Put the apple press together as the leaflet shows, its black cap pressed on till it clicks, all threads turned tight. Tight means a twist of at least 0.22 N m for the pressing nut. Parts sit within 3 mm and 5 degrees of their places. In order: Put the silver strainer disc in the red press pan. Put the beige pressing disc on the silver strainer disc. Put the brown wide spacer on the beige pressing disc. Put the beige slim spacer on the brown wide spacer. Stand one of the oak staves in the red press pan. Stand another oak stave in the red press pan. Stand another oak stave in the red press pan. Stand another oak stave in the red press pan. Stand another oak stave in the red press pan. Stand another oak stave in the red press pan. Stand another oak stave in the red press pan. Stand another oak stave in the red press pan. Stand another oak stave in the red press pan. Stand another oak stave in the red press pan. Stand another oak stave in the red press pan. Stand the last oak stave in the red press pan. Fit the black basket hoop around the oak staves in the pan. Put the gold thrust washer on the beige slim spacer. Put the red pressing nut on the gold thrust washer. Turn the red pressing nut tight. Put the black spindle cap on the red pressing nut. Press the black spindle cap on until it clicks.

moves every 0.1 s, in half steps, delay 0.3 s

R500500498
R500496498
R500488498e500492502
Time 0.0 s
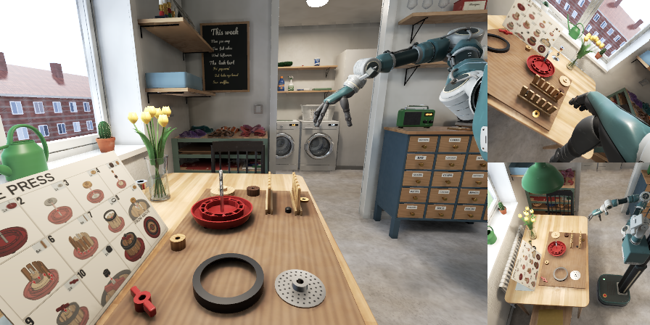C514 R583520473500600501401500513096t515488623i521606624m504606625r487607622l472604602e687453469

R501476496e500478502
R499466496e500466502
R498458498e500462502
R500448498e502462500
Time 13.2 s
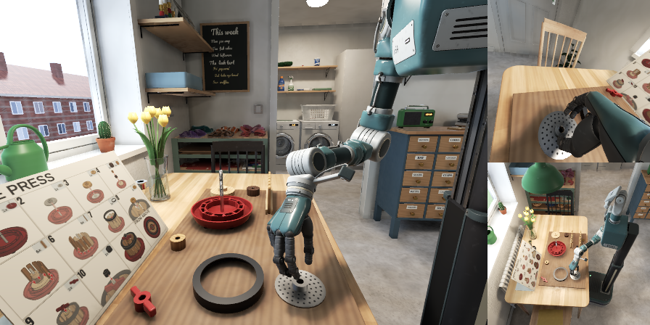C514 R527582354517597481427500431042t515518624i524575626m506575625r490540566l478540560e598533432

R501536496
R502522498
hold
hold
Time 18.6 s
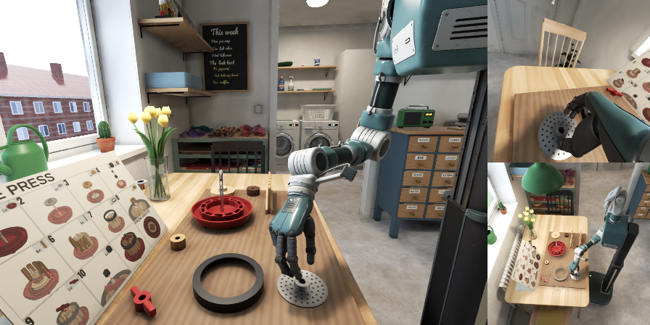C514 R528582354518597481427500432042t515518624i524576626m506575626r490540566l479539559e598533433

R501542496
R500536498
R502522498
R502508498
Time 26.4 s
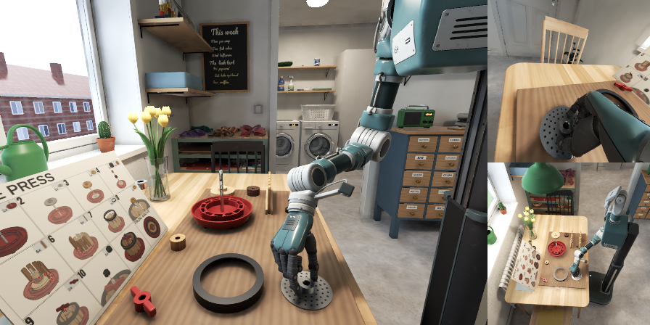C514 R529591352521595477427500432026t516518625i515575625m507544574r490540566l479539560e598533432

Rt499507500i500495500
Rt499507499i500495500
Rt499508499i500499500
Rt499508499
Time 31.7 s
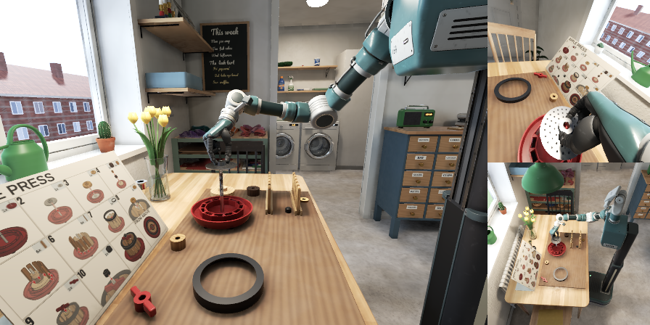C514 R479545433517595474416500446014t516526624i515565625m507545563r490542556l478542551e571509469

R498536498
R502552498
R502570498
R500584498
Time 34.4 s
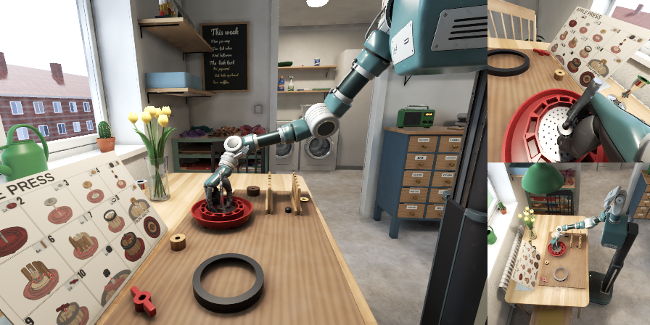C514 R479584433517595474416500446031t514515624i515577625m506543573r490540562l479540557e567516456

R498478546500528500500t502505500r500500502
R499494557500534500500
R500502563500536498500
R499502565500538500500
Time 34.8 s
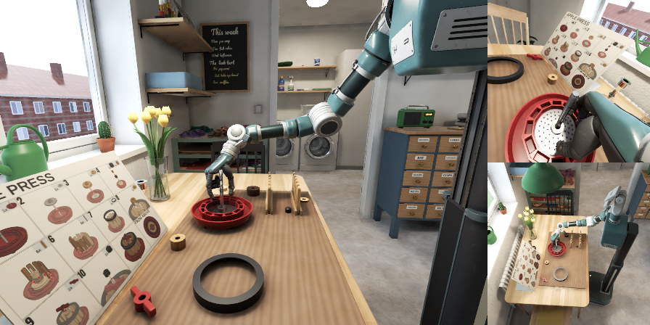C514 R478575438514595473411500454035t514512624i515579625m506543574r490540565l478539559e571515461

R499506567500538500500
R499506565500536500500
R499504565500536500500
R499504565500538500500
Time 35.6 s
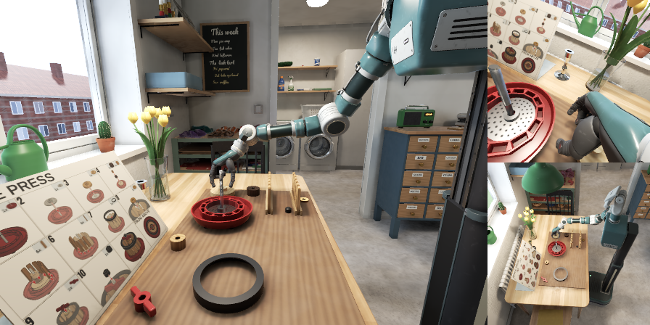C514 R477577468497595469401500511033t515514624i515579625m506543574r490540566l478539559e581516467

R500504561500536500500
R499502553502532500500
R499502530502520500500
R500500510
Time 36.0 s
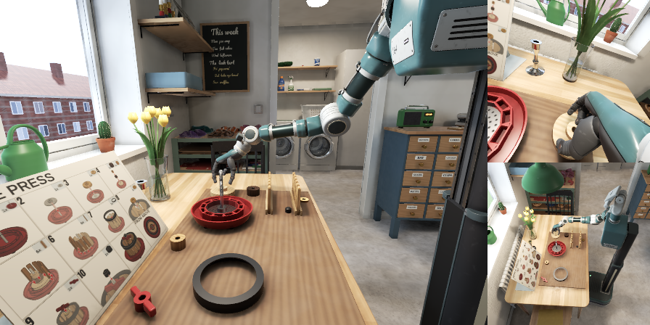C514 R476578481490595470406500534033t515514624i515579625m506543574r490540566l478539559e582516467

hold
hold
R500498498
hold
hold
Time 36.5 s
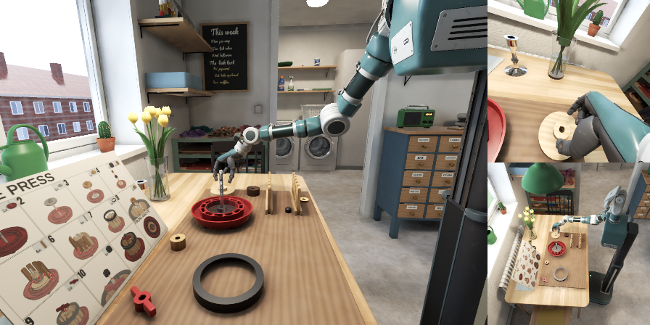C514 R476579487486595473411500546033t515514624i515579625m506543574r490540566l478539559e582516467

hold
hold
hold
R503496496
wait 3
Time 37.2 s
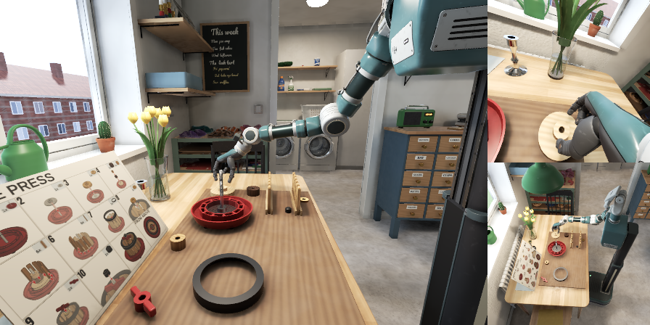C514 R476579487486595473411500545033t515514624i515579625m506543574r490540566l478539559e582516467

R499516496
R497534495
R497542495
R498536498
R502520498
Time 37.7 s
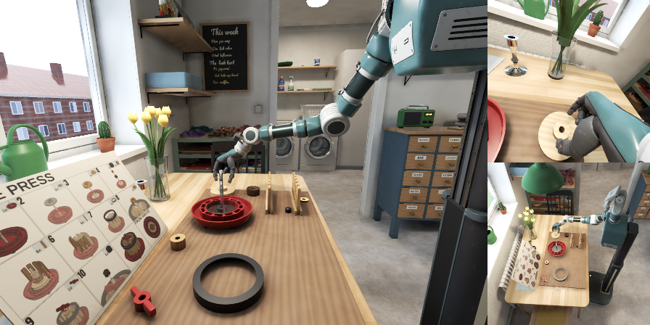C514 R476580487486595473411500545033t515514624i515579625m506543574r490540566l478539559e581516466

hold
R503498496
Rt500502500i500497500
Rt500504500i500495500
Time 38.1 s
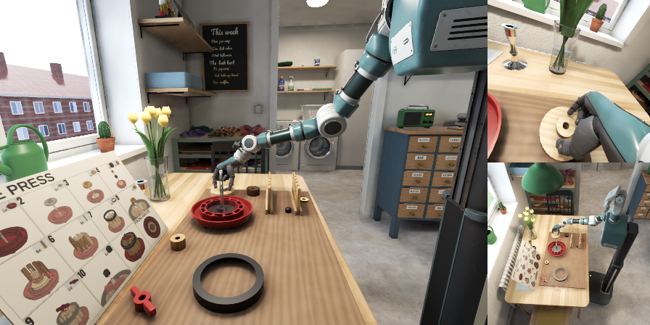C514 R475587487486595473411500545033t515514624i515579625m506543574r490540566l478539559e578516464

hold
Rt500504500i500495500
Rt500504500i500495500
Ri500495500
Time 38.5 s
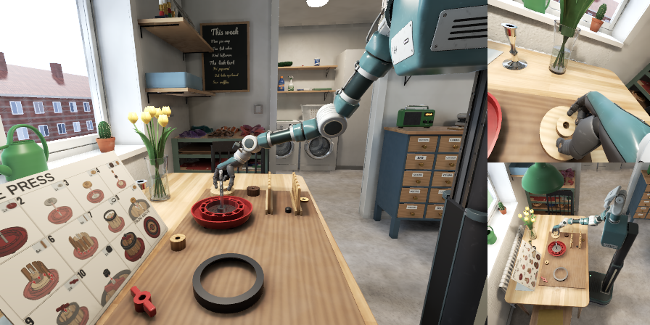C514 R475587487486595473411500545029t515516624i515576625m506543574r490540566l478539559e578516464

Rt500504500i500495500
Ri500495500
Rt500504500i499500500
Rt500505500i500494499
Rt500511498i501488497m500500497r500500497l501500498
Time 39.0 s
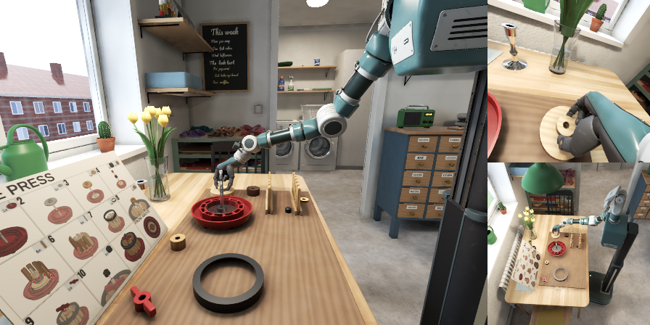C514 R475587487486595473411500545022t515520624i515570626m506543574r490540566l478539559e578516464

Rt501516496i503482495
R500494498m500500497r500500497l501500497
R502466498t501517496i503482495m500500497r500500497
R502432498i502482495m500500497l500500498
R503404496m500500497r500500497l500500498
R503392492m500500497r500500497l500500498
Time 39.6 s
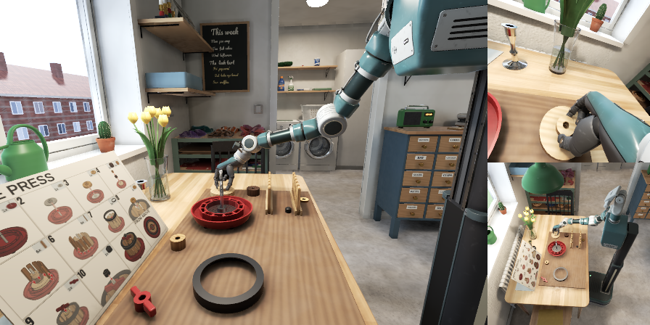C514 R475587487486595473411500545019t515522624i516569625m506543571r490540563l479540557e578516464

R503390482
R504396466t502518496m500500497r500501497l500501498
R506412440
R508430418
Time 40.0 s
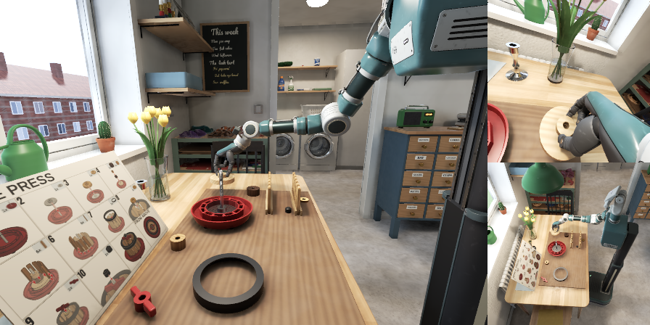C514 R475566486486595473411499546019t515522624i516568625m506543567r490540559l479540554e585514470

R509450400m500501498r500501499l500501498
R508462392e499514480
R510470390
R510470392m500501499r499501499
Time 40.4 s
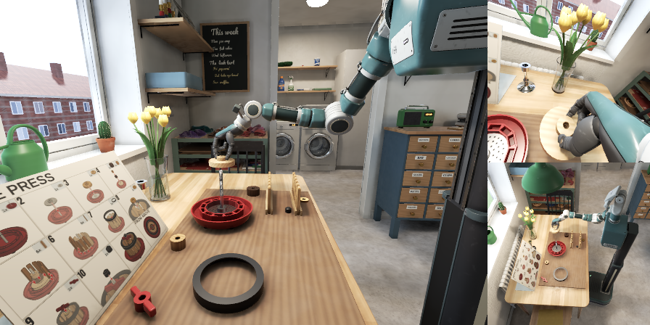C514 R476549473485595473411499546019t515522624i516568625m506543564r490541557l478541553e587516469

R510470390
R510474394
R506490416
R506506442
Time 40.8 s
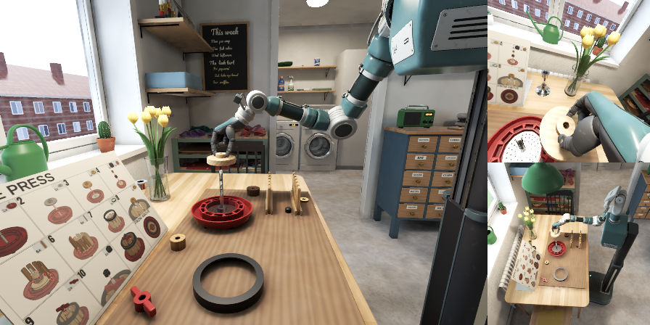C514 R478543453485595473411499546020t515522624i516568625m506545563r490542556l478541551e587519464

R503510470
R502504488
R501500496
hold
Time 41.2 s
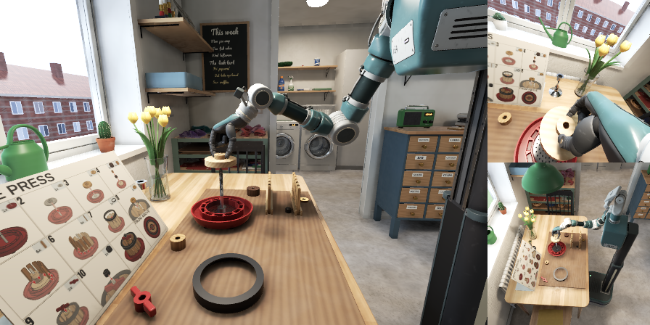C514 R479541435486595473411499546020t515522624i516568625m506545562r490542556l478541551e584523456

hold
Rt503518496r500501500
hold
hold
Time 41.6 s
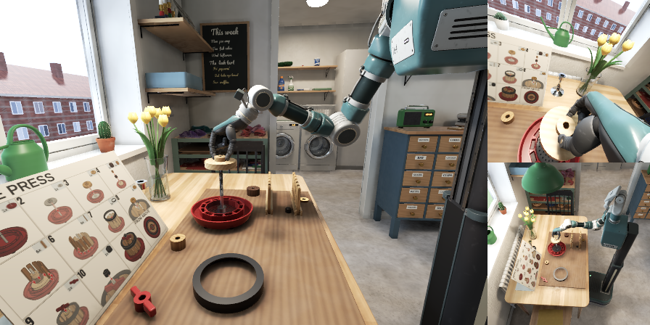C514 R479542433486595473411500546020t515522624i516568625m506545562r490542556l478541551e585523455

R501510496500500498500
R499524496
R499530496
R501532496
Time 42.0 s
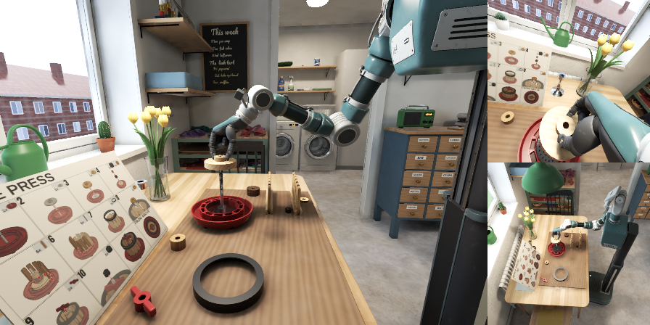C514 R479542433486595473411500546020t516522624i516568625m506545562r490543556l478541551e584523455

R503546496
R502562498
R500574498
R500580498
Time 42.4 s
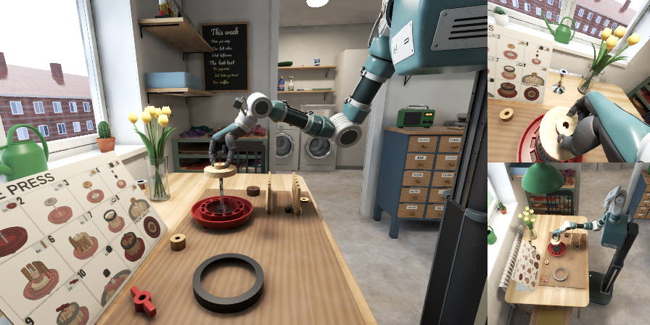C514 R479551433487595473411501546020t516522624i516568625m506545562r490543556l478541551e586525453

R503582496
R502576498
R500562498
R500544498
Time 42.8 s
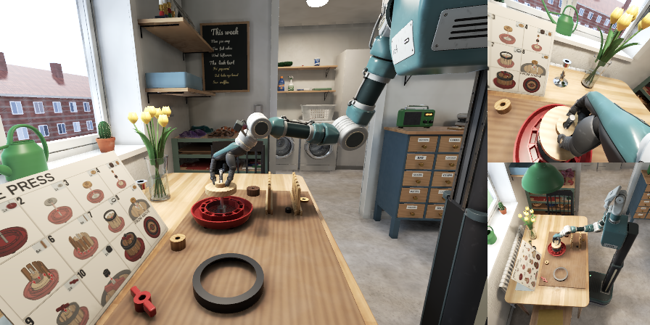C514 R479566433487595473411501545020t516522624i516568625m506545562r490543556l478541551e589526451

R500522498
R500506498
hold
hold
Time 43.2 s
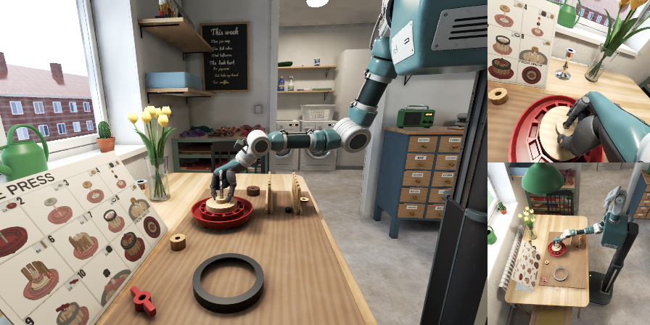C514 R479578433487595473411501545020t516522624i516568625m506545562r490543556l478541551e590527448

Rt501509498i501491498
Rt500501500i500500501
Rt500499500i500501500
Rt500499500i500502500
Rt500499500i500503500
Rt500498500i500503500
Rt500495500i500507500m500499504r500498503l500499503
Rt500494500i500509500m500498507r500497504
Rt499494500i499509500m500499508r500498506l501498506
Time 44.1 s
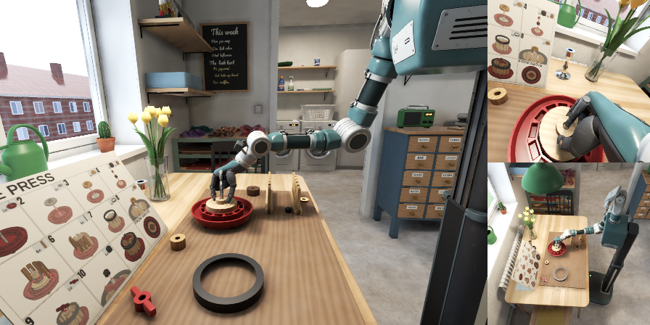C514 R479578433486595473411500545024t516519624i515570625m506545562r490543556l478541551e589528448

Rm500499507
R504492499i499504500m500500505l500500503e500498510
R504476499t499500500i500501500m500500504r500500504l500500503
R500462498t500507500i501494500m500500501
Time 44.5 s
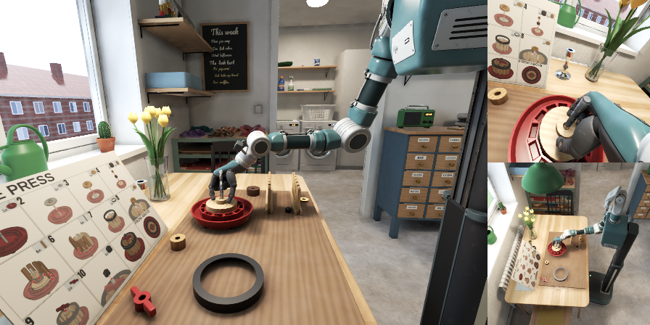C514 R479578433486595473411500545031t516515624i515579625m506543570r490540561l478540555e589528448

R501458496t501514499i502487499m500500498r500501500l501500500
R502466498t500501500i500499500m500500501r500500501l501500501
R502482498t500497500i500502500m500500501
hold
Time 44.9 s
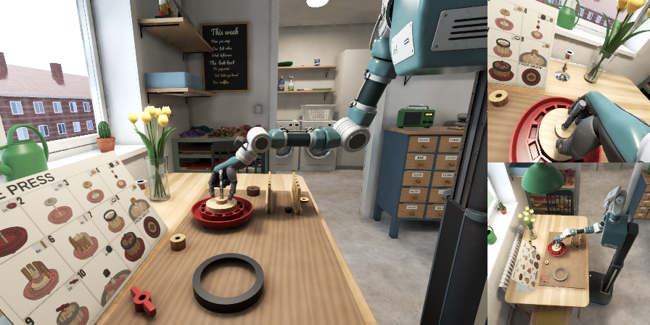C514 R479573433487595473411500545029t515516624i515578625m506543574r490540565l478539559e589527450

hold
hold
Ri499500500
hold
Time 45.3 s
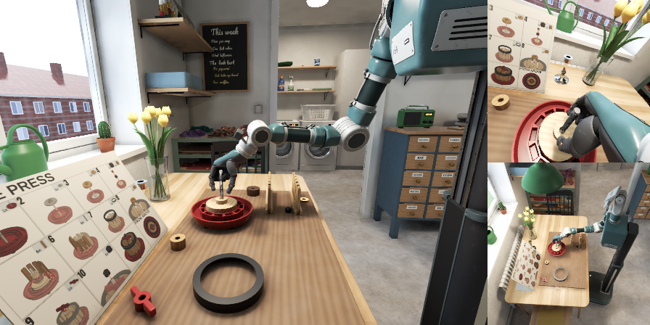C514 R479569433487595473411500545029t515516624i516577625m506543574r490540566l479539560e589527450

Rt500497501i500505501m500500504
Rt500489502i503512502m499503520
Rt500480501i506522501m499524542
Rt500477498i506520499m500555545
Rt500482497i506513498m501553530
Ri504508498m501537510
Rm501519500
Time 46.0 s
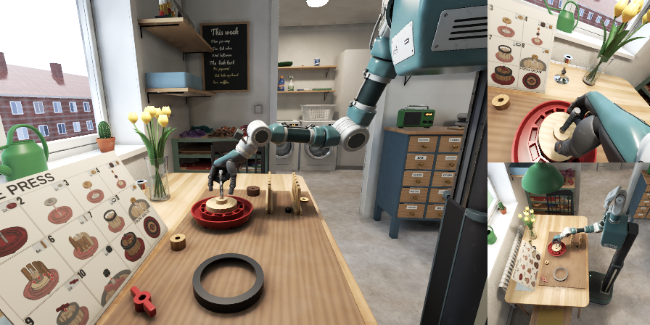C514 R479570433487595473411500545057t515502626i519595627m505553606r490540566l479539560e589527450

hold
Rm500506500
hold
hold
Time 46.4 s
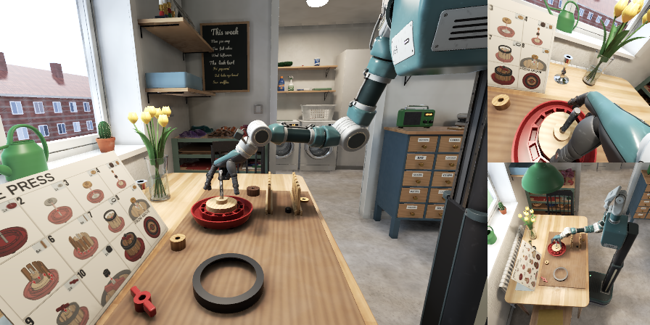C514 R479570433487595473411500545096t515488623i524604625m506601626r490540566l479539560e589527450

R514504523500488500500t500507502i500497501m500497500
R528508549502476500500t500513502i500492501m500491500
R536510567504468501500t500516501i500488500m500488500
R539512569504466501500m500488500
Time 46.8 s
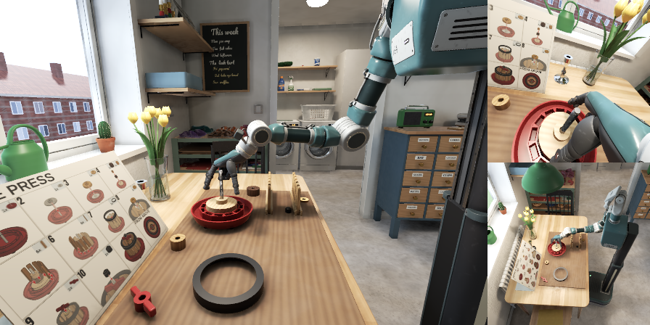C514 R479570433487595472410501544096t515488623i524604625m506607625r490540566l479539560e589527450

R541512570504466501500t500507499i500496498m500489500
R541514570504466501500m500495500
R539512569504464501500i500496500m500495500
R541512572504464501500m500498500
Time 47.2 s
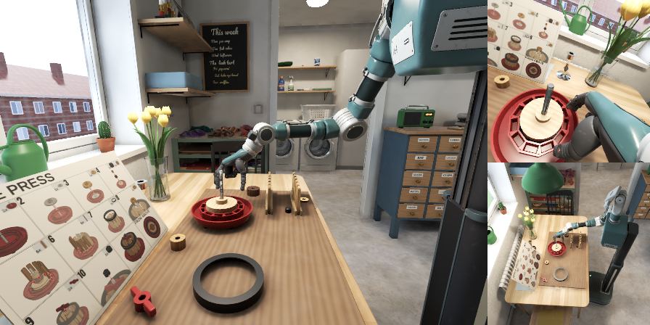C514 R487572448493596473403500522073t515504625i524591626m506594625r490540566l479539560e595520465

R541512572504466501500
R541512570506466501500
R539512567506464501500
R539510567504464501500
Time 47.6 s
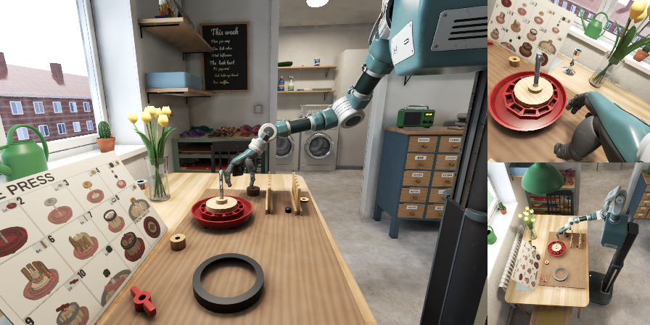C514 R497576466501597475400499493067t515506624i524588625m506588625r490540566l479539560e600507481

R536508563504468501500
R532508552504472501500
R519504530502482500500
R509502508
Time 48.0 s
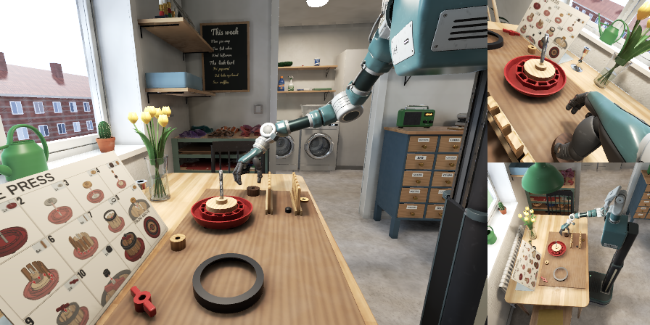C514 R505578480506598479404499471067t515506624i524588625m506588625r490540566l479539560e600504484

hold
hold
hold
hold
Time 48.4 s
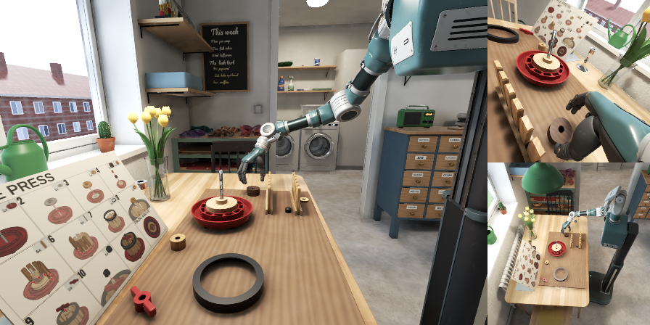C514 R508579486508598480408499461067t515506624i524588625m506588625r490540566l479539560e598504484

R500498498
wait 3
R498520498
R496540497
R497548495
R498542498502500500500
R500524498
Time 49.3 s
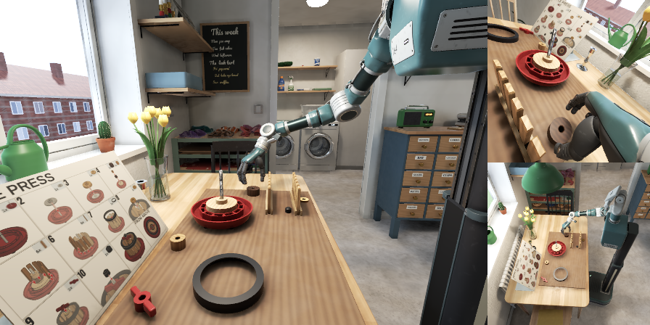C514 R508581486508598480408500461067t515506624i524588625m506588625r490540566l479539560e597504483

R502506498
hold
Rt500504500i500497500m500497500
Rt500506500i500495500m500495500
